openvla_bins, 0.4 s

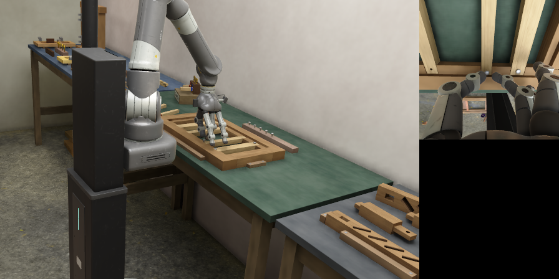R -18 -23 1851, -6 95 30, 55 28 -78, 11, tips 0 -19 175, 30 99 174, 0 16 177, -30 99 175. Base. Camera 1584, 9 -94 -34

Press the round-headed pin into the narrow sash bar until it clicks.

132 134 123 123 128 126 28 128 127 129 128 144 117 128 129 128 128 145 117 128 128 128
